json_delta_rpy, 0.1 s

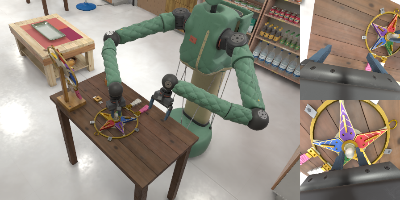R 855 -33 62, 0 0 -100, 97 -22 0, 36. L 724 194 176, 28 -2 -96, 9 -100 4, 110. Base. Camera 1505 829 1159, -55 -50 -66, -72 69 8

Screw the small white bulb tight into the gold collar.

{"right": {"position": {"x": -0.2, "y": 0.0, "z": -0.9}, "rotation": {"roll": 0.4, "pitch": -0.2, "yaw": 11.4}}}
